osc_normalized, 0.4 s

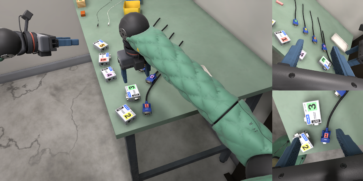R 763 25 942, 7 7 -100, 78 -63 1, 74. L 712 260 1049, 86 -35 -37, -24 -92 31, 58. Camera 275 -311 1495, 56 39 -73, 53 -85 -5

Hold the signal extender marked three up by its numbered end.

[0.201, 0.326, -0.276, -0.288, 0.259, -0.086, -0.35, 0.003, -0.006, -0.001, 0.000, 0.000, -0.001, -0.05]
